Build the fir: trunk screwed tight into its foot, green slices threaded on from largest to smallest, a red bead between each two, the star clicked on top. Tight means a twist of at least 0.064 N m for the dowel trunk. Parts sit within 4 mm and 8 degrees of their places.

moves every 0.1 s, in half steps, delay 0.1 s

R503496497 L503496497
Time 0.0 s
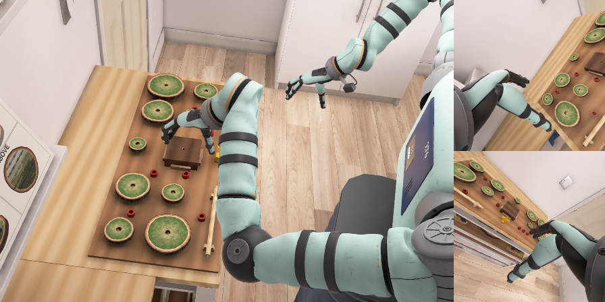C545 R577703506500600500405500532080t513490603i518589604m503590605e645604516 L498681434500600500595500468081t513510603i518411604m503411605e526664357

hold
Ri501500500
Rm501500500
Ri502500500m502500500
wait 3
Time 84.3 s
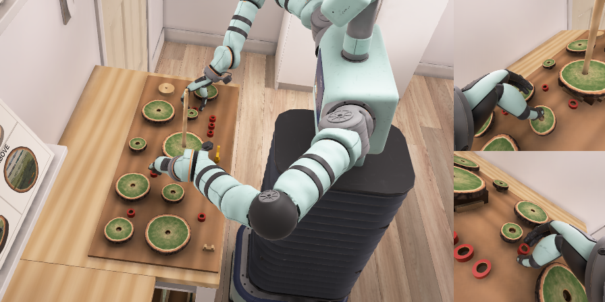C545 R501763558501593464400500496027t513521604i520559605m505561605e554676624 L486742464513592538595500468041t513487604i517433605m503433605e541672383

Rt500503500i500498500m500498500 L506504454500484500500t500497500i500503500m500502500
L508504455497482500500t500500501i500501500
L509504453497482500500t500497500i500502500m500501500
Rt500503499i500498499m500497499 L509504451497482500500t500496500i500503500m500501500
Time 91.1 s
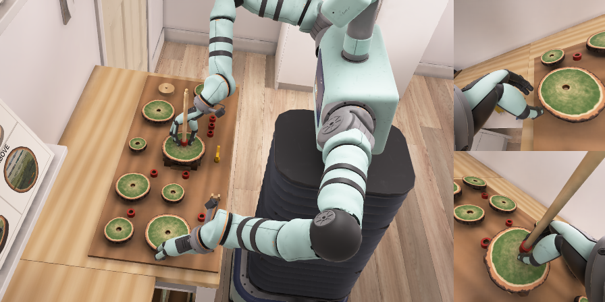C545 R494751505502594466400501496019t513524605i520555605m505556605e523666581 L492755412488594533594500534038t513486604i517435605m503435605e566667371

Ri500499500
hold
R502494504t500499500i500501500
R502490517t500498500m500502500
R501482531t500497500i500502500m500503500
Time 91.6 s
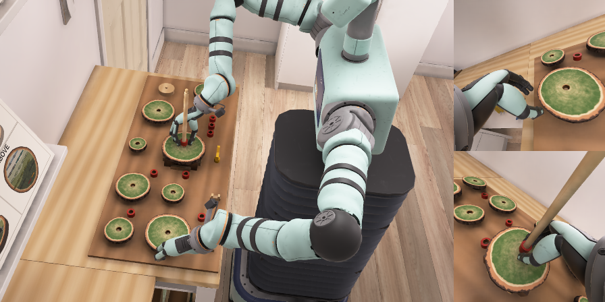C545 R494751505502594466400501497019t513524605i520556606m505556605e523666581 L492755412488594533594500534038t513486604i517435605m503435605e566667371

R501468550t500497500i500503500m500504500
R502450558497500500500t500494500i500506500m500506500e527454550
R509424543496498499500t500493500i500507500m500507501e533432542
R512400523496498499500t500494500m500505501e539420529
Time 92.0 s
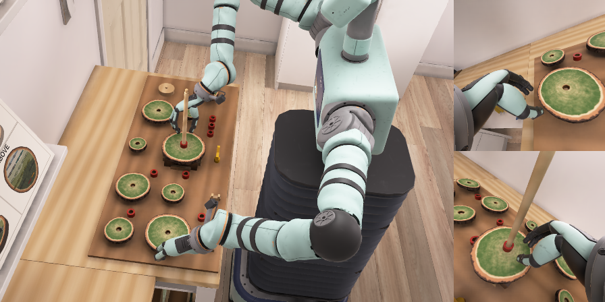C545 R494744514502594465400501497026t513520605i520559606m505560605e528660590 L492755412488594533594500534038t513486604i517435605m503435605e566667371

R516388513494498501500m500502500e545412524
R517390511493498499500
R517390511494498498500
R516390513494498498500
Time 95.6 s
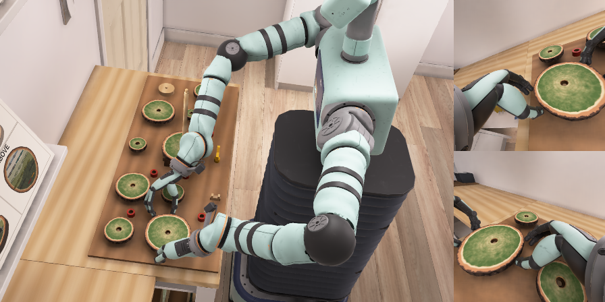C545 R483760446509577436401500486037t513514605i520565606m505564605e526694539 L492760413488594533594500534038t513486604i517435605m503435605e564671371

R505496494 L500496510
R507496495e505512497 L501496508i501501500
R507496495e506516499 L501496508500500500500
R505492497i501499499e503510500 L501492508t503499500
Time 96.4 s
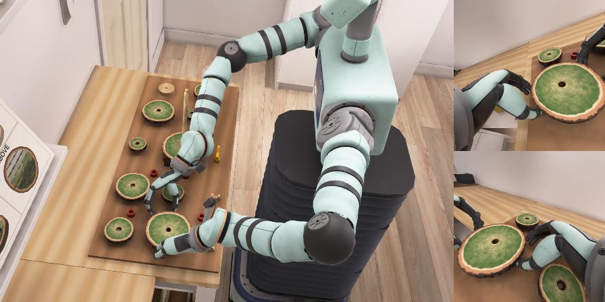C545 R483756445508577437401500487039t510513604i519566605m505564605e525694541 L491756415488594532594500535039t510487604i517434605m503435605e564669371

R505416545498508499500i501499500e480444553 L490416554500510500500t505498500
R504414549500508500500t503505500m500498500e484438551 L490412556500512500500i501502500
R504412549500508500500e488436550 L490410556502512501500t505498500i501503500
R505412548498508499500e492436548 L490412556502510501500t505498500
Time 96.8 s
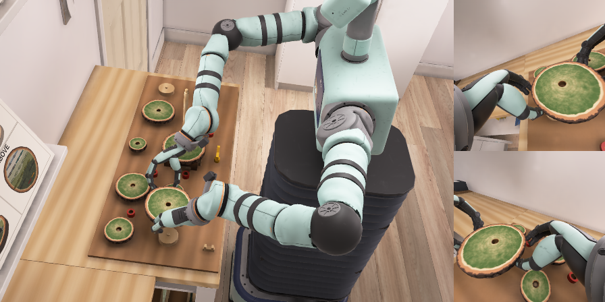C545 R483739455504577436400500494039t511513604i520566605m505564605e521683553 L489739424491594532596500528039t511487604i518434605m503435605e565662372

R505412548498508499500t502504500e498436547 L490412556503510500500t505498500
R505412548500508500500e503434544 L492410558501512498500
R505412551500508500500t503502500i500497500m500501500e507434542 L492410558500512500500
R507412549500508500500t503501500i500498500e512436543 L492412558502512501500t505497500
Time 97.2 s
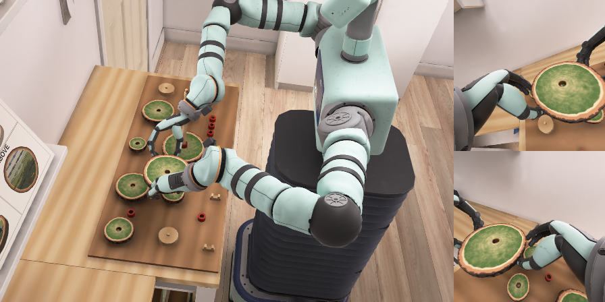C545 R483721466499577436400499501037t510515604i520568605m505562605e520669565 L487720435493594533598500521039t512487604i518435605m503435605e563659374

R504410549500508500500t503500500e517432539 L491412559502510501500
R504414549501510498500e521434540 L491412559500510500500
R505424558501510498500e524448547 L490422566501512498500i501503499
R503436569500510500500t503502500i501497500 L488436578501512498500t505496500
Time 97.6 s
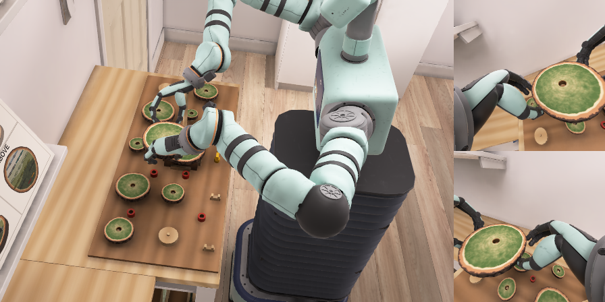C545 R483703478494577436400500509038t510515604i519568605m505563605e524655575 L484702446495594533599500514039t513487604i518435606m503435605e557656377

R500464582500510500500m500499500 L487464592500512500500
R497488590498508499500t503503500 L486488600502510501500i500503500
R499500581498508499500e528500561 L487500592502508501500i500504500
R501504565500506500500e525498546 L493502576502508501500
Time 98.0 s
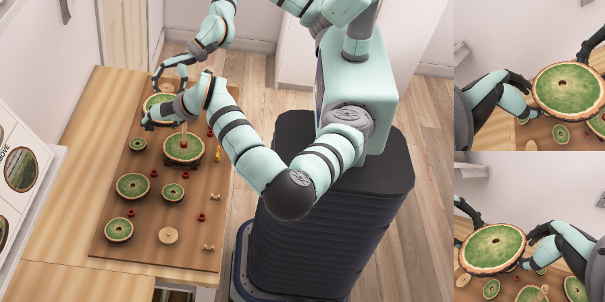C545 R482694496489576436401500516037t510515604i519568605m505563605e531650590 L481694464499594534600499506039t513487604i518435605m503435605e542657385

R502502545501504498500t503502500 L496500556502506501500i500504500
R502500530501502498500t503501500m500501500 L499500540502504501500
R503500518500502500500t503500500 L500500528502504501500
R504500511i501497500 L501500521
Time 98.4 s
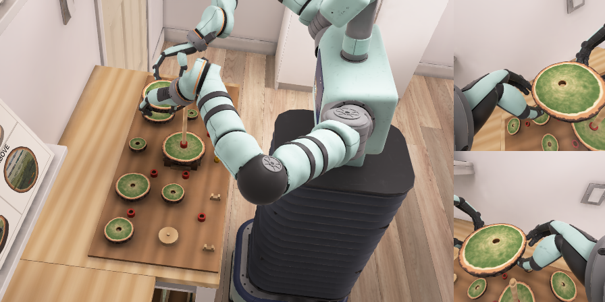C545 R481696508487577437402500520037t509516604i519568605m505562605e536649599 L479695476500594534600500502039t512487605i518435605m503435605e532658393

R502498507 L503498515
R503498503t503502500 L503496513t506495500
Ri500496500m500499500
Li501504500
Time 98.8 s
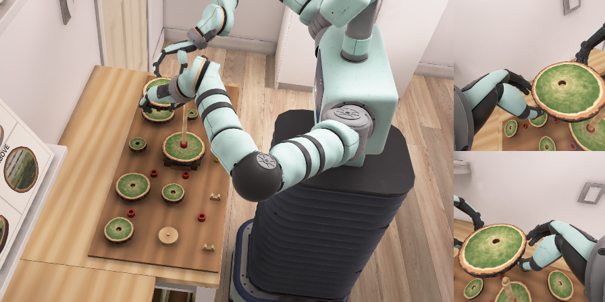C545 R481696510487577437402500521038t509515604i519568605m505563605e537650601 L479695479500594534600500501039t512487605i517435605m503435605e531658394

hold
hold
R515498504 L516496513
R527498514 L526496521
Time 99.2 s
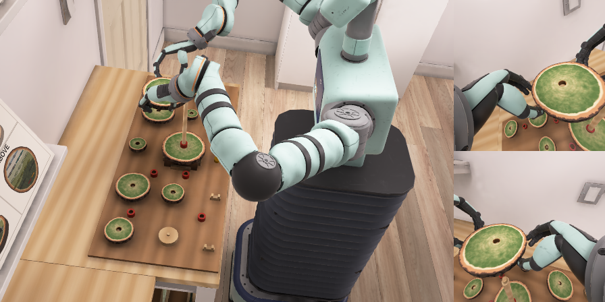C545 R482696510487577437402500521037t509515604i519568605m505562605e537650601 L479695479500594534600500501039t512486605i518435606m503435605e531658395

R539496521 L537498530
R545496524 L545498534
R544498522 L543496532
R536498519 L537496527t506495499
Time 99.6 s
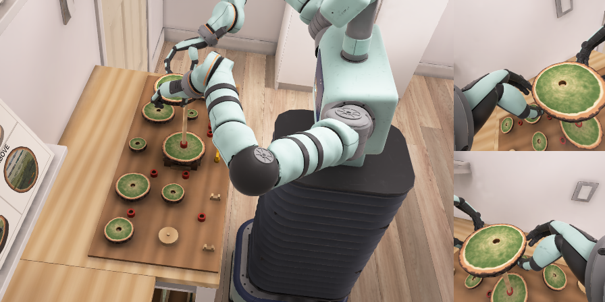C545 R488696515486576437402500521037t509515604i519568605m505562605e541649607 L485695484500594534600500501039t513486605i518435606m503435605e529657396

R528498513 L529498521
R522500508 L522500518
R516504503 L514502511i500505499
R508506499 L509506508
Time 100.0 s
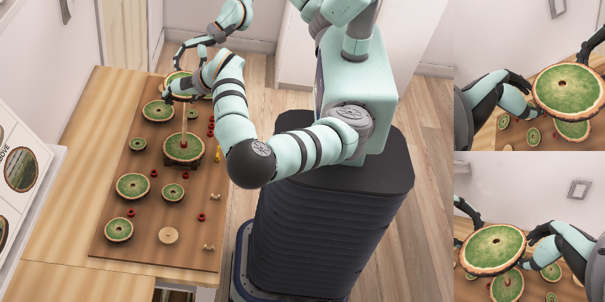C545 R494696519486576437402500521037t509515604i519568605m505562605e545649611 L491696488500594534600500501039t513486604i518435606m503435605e528655399

R505510497 L506512505
R504516495 L505516504t505494500
R504522495 L505522504
R504528495 L502528504
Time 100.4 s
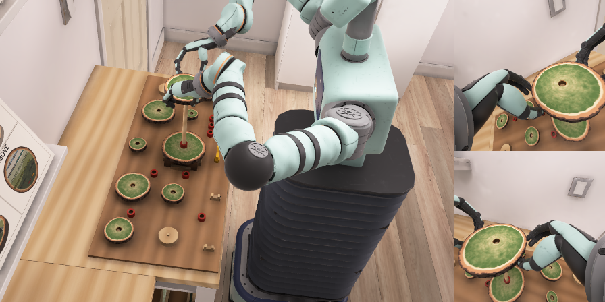C545 R495700520487577437402500521037t509515604i519568605m505562605e545651612 L492699488500594534600500501039t513486604i517436605m503435605e527657399

R504540495e484526495 L502538504
R504554495e482534493 L503552505e489528504
R504572495 L505572504
R504588495 L505586504
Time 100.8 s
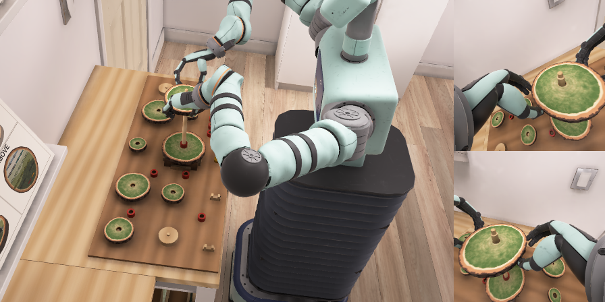C545 R495710520487577437402500521037t509515604i519568605m505562605e543657612 L492710488500594534600500501038t512486605i517436605m503435605e526662399

R504594495 L502594504
R504594495 L502596504t506494499
R504594495e495594496 L505594504i501504500
R504592495e505602497 L505592504
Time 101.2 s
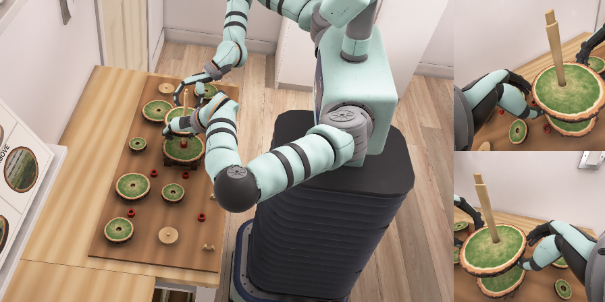C545 R495731520487577437402500521037t509515604i519568605m505562605e539673611 L492731488500594534600500500038t512486605i517436605m503435605e524675400

R505580497e511592496 L503578505
R505562497 L503562505
R504540495 L505540504
R504522495 L505520504
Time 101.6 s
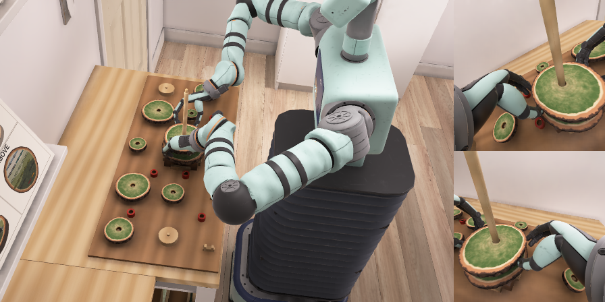C545 R495747520487577437402500521037t509515604i519568605m505562605e541691611 L492747488500594534600500500038t512486604i518435605m503435605e524687401

L503506505
L502500504i501505499
Lt507494500
hold
R503498497 Lt506496500i501503500m500499500
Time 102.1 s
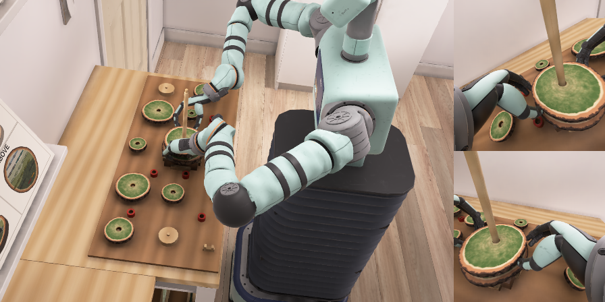C545 R495749520487577437402500521037t509515604i519568605m505562605e542694611 L492749488500594534600500501038t513486604i518435605m503435605e524689401

R504498501t503501500i501497500m500501500 L503498500t506497500i501502500
R507496508t503499500i501498500m500503500 L503496493
R508490519t503497500m500504500 L504490480m500499500
R508484532 L499484469500502500500t503499500i499500500
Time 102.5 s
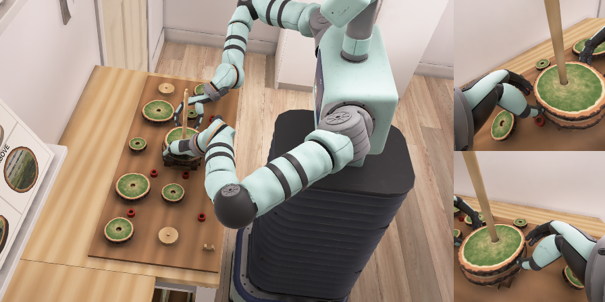C545 R496749521487576437402500521037t512515604i520567605m505564605e542694612 L492748487500594534600500500036t516484605i519437605m503434605e525689400

R507476542504494501500 L484484466500510500500t498502500i499498500
R504470547510484500500e517436529 L467490471500520500500t495504500i499497500
R495476537516478500500 L450506488500528500500e498478499
R489484527518474499500 L439520505503532500500e483486517
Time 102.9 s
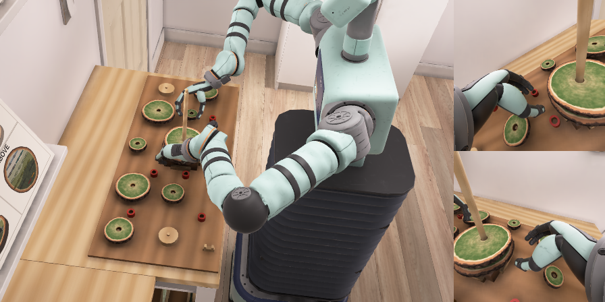C545 R497744530491580440401499513041t513513604i520566605m505566605e547685618 L487747481504594534599500490039t515486605i518435605m503434605e529684394

R487486523518470499500 L436526513503534500500e476494530
R486486520518470499500 L443528513502530501500t499501500
R489486520518472499500 L465530508502518501500
R492488517518476499500 L487532503502508501500
